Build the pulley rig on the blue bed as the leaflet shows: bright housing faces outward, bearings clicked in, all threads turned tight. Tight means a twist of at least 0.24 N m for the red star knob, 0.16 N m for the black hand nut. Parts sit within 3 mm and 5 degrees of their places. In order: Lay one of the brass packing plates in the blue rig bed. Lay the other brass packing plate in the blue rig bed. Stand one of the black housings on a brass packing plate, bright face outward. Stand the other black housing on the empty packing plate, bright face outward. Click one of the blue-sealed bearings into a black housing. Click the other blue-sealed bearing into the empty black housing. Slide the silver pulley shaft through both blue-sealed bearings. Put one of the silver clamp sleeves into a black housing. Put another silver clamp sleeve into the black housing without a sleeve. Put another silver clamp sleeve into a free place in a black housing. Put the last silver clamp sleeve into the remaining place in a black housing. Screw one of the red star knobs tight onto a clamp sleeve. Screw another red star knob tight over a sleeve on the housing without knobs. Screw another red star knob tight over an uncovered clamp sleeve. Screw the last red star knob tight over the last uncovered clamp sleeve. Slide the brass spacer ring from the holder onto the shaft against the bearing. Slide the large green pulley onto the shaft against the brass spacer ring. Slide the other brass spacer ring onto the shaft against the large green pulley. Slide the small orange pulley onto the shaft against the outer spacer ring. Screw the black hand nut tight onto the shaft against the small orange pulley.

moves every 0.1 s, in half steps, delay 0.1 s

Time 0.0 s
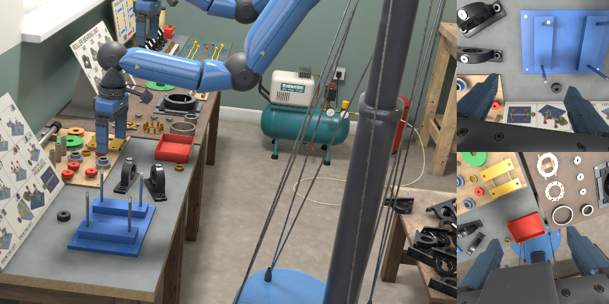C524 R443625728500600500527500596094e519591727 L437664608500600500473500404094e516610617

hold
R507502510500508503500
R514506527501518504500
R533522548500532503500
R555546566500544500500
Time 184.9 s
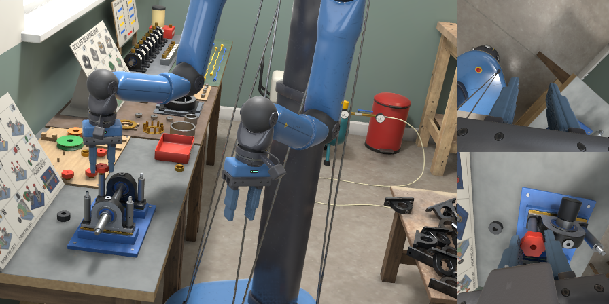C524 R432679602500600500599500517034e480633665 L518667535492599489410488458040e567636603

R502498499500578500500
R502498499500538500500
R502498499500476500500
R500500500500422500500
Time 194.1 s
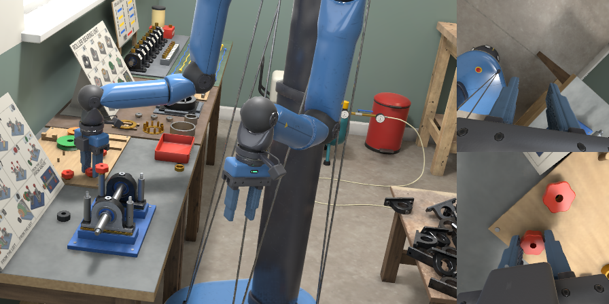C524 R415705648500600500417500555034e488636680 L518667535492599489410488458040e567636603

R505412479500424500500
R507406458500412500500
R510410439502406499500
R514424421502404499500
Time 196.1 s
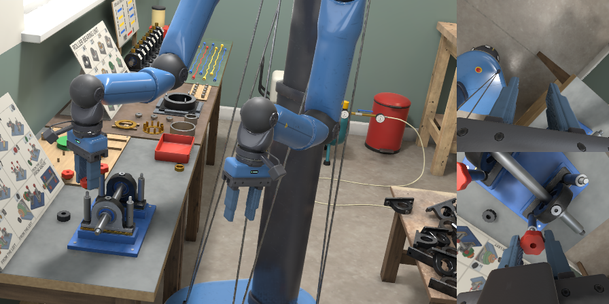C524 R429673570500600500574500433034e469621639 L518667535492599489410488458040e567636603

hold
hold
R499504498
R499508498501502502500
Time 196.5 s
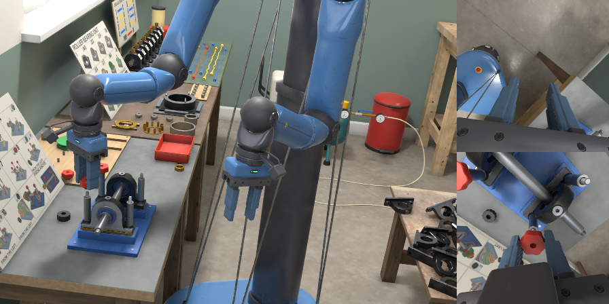C524 R429673570500600500574500433034e469621639 L518667535492599489410488458040e567636603

R499510498
R500510500
R500510500
R501510502
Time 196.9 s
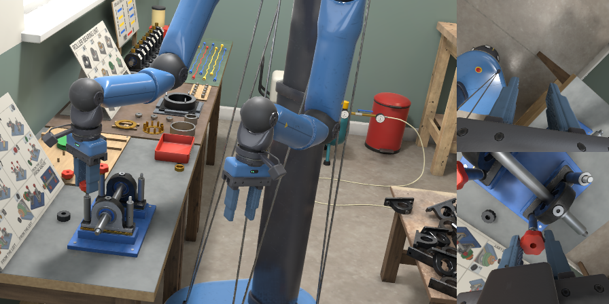C524 R429675570500600500573501432034e469620639 L518667535492599489410488458040e567636603

R500510500
R500510500
R500506500
hold
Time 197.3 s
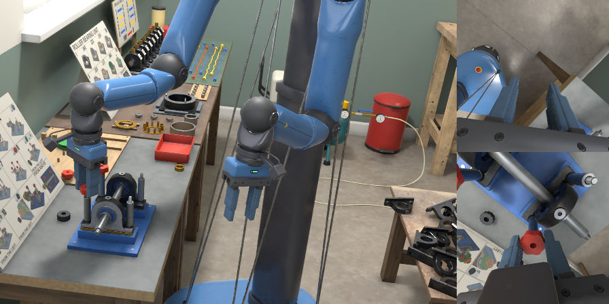C524 R429678570500600500573500432034e469621639 L518667535492599489410488458040e567636603

hold
R500504500498548501505
R500504500498596501500
R500504500500612500500
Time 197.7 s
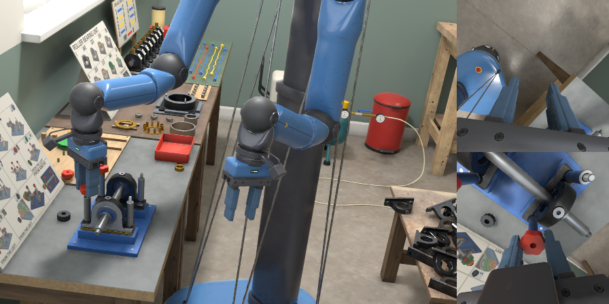C524 R429678570500600500563500422034e469621639 L518667535492599489410488458040e567636603

R500504500500614500500
R500504500498614501500
R502504499500614500500
R502504499500614500500
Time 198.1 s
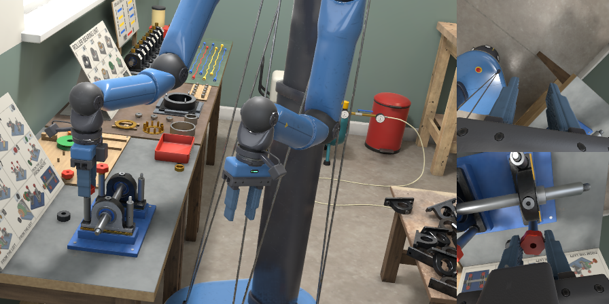C524 R429678570500600500482500402034e469621639 L518667535492599489410488458040e567636603

R502504499500614500500
R502504499500616500500
R502504499501616502500
R502504499500614500500
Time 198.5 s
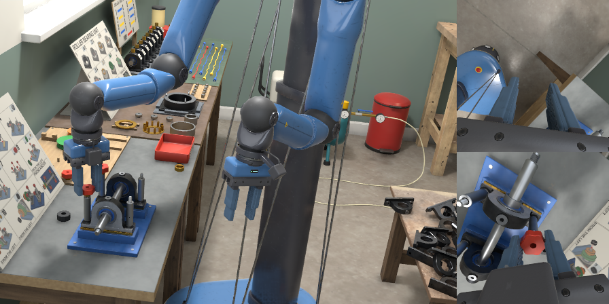C524 R429678570500600500414500450034e469621639 L518667535492599489410488458040e567636603

R502504499500614500500
R502504499500616500500
R502504499500614500500
R502504499500614500500
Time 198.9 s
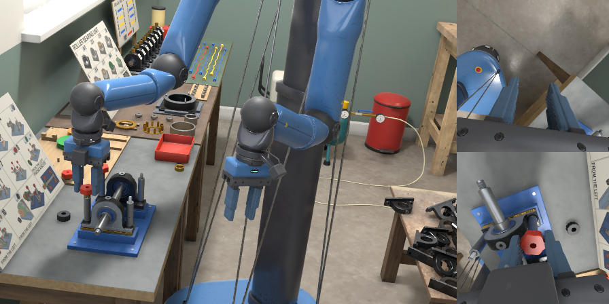C524 R429678570500600500406500534034e469621639 L518667535492599489410488458040e567636603

R502504499500614500500
R500504497500614500500
R500504497500616500500
R500504497500616500500
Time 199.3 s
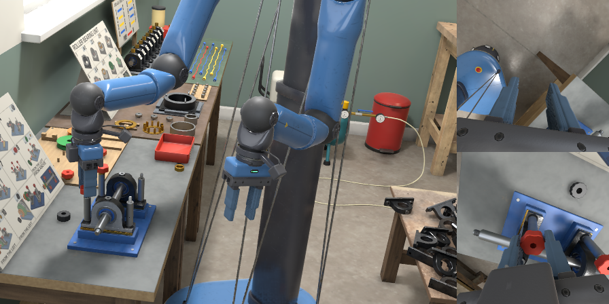C524 R429678570500600500464500593034e469621639 L518667535492599489410488458040e567636603

R500504497500614500500
R500504497500614500500
R500504500500614500500
R500504500500614500500
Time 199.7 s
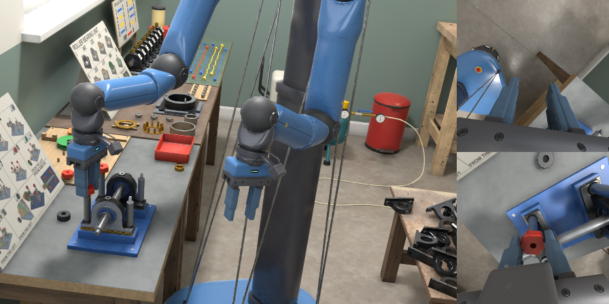C524 R429678570500600500548500587034e469621639 L518667535492599489410488458040e567636603

R500504500500614500500
R500504500500616500500
R500504500500610500510
R500504500500580500500
